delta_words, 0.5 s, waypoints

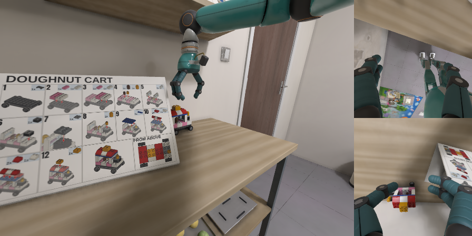R 44 44 458, 0 100 0, -81 0 -59, 59, tips 0 -38 136, 12 38 139, -12 38 139. L -390 16 -122, -1 100 0, 69 0 72, 126, tips 0 75 145, 12 -74 147, -12 -74 147. Base. Head -46 15. Camera 237, 0 26 96, 100 0 0

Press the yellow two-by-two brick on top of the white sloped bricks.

R right 1 down 1 near 2 tipaway 0 open 1t500499501i500500500m500500500 L right 0 E500500
